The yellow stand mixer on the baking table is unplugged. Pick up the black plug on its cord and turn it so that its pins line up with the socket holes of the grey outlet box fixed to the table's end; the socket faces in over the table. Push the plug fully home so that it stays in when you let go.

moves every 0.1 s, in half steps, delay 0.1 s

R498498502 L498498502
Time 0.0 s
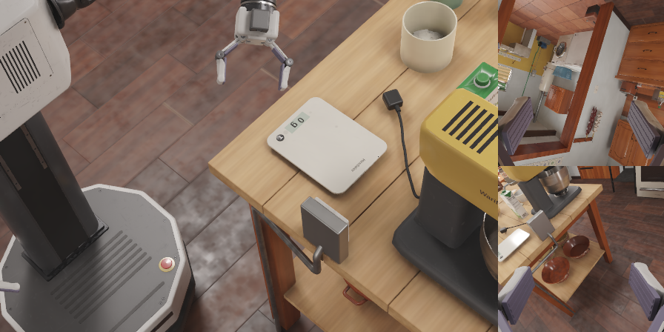C556 R371800380593536507496530405096e259732392 L467781478488545412597526500096e439718587

R498504502 L498504502
R498516502e506516500 L498516502e502516496
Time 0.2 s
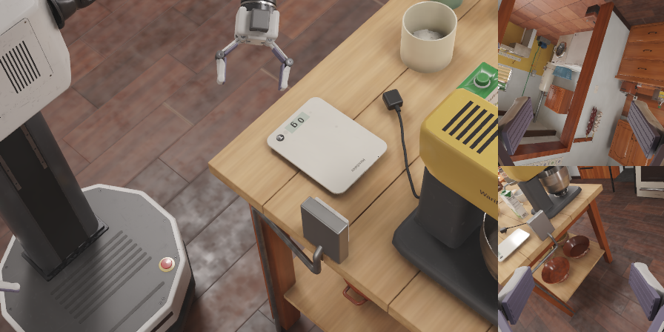C556 R371800380593536507496530405096e259732392 L467781478488545412597526500096e439718587

R498532502e504534500 L498534504e500536496
R498548502e506548500 L498548502e502548496
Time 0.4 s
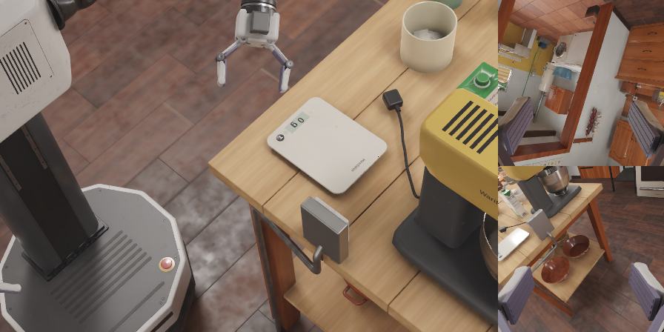C556 R371802380593536507496530405096e260733392 L467783478488545412597526500096e440719587

R498556502e510548495 L498554502e506550494
R498554502e510548495 L498554502e506548494
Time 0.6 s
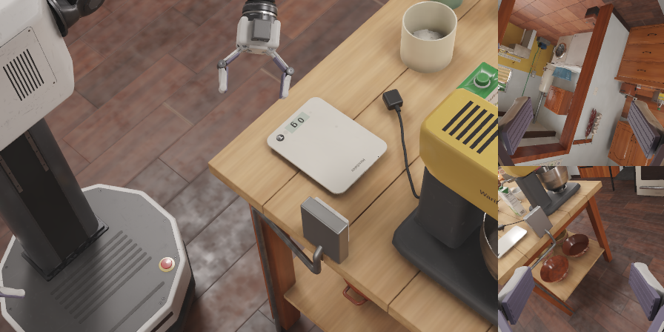C556 R371809380593536507496530405096e260740391 L467790478488545412597526500096e440727587

R498548500e508546497 L498548502e504548496
R498544502e506544500 L498546504e502546496
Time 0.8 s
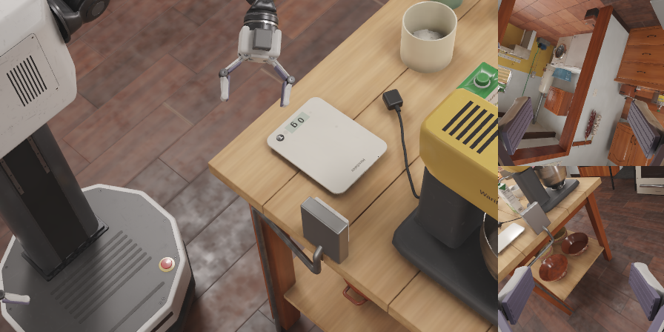C556 R371813380593536507496530405096e260743391 L467794478488545412597526500096e440729587

R496542502e506544500 L498542504e500544496
R498532502e502538504 L498532502e496538496
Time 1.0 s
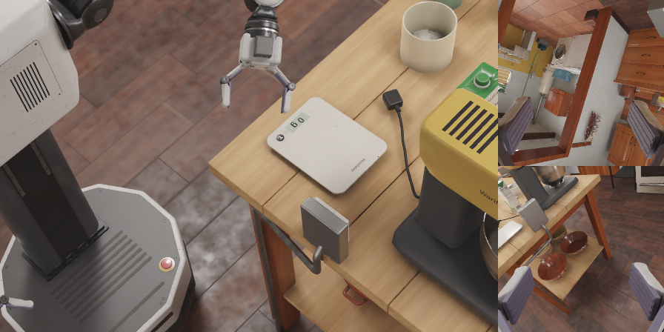C556 R371819380593536507496530405096e260750391 L467800479488545412597526500096e440737587

R498516500e502522504 Le494522494
L498502502
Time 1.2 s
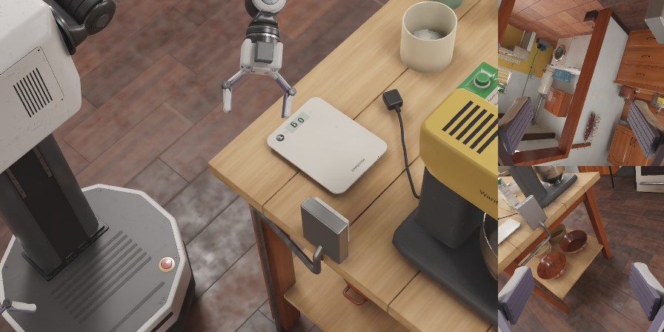C556 R371821380593536507496530405096e260752392 L467802478488545412597526500096e440739587

hold
hold
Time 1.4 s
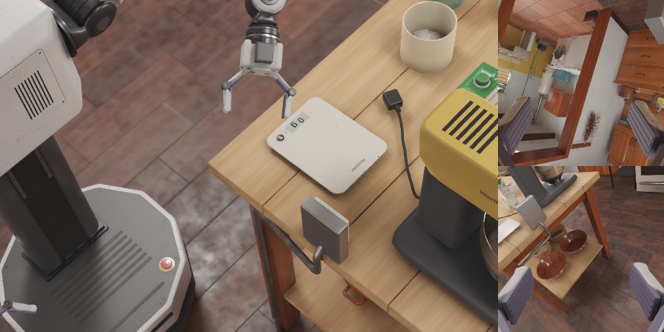C556 R371821380593536507496530405096e259753392 L466802478488545412597526500096e439739587

hold
hold
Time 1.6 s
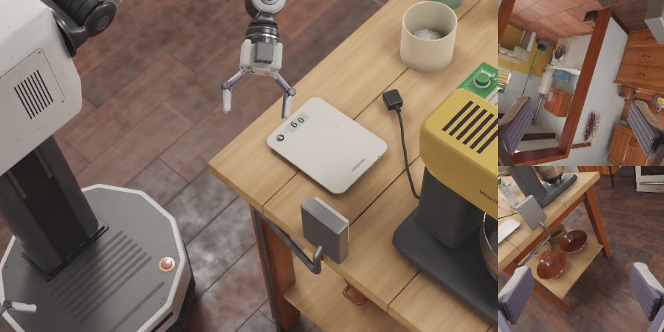C556 R371821380593536507496530405096e259753392 L467802478488545412597526500096e439739587

L513510515501508484460
L528522528502518466500
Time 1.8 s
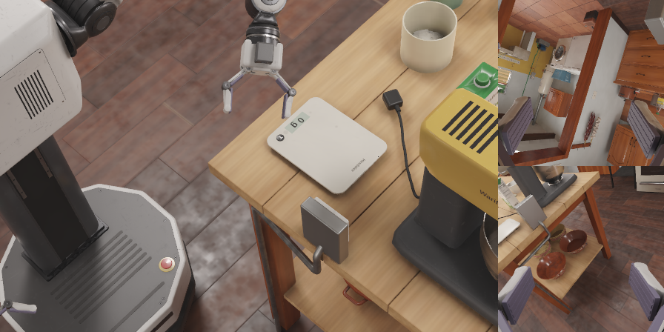C556 R370821380593536507496530405096e260753392 L467803479488546412597523499092e440740588

R498498504 L543534543502526448500
L551538549504528440500
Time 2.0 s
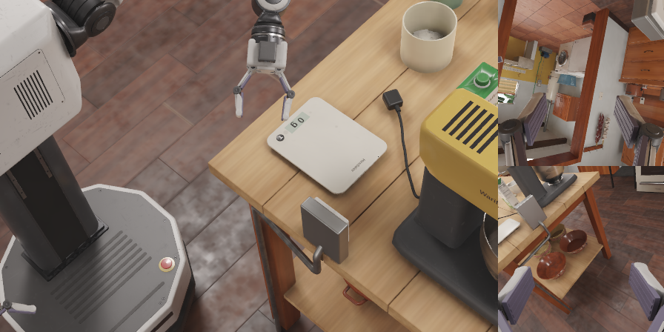C556 R370821380593536507496530405096e259753392 L471806483488548413599506490055e442745591

L556542552505532433500
L556542554507534431500
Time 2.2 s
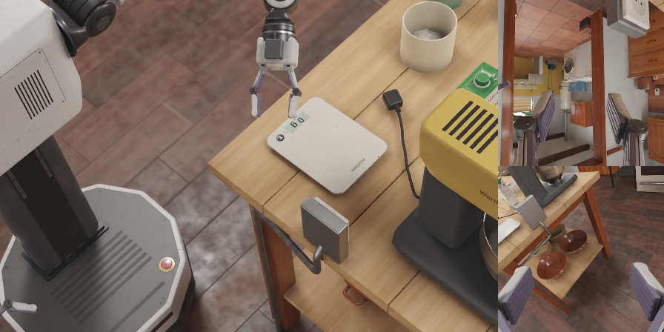C556 R371821380593536507496530405096e259753392 L476809486490551414598490483056e443748594

L558544554507536429500
L558542554507534429500
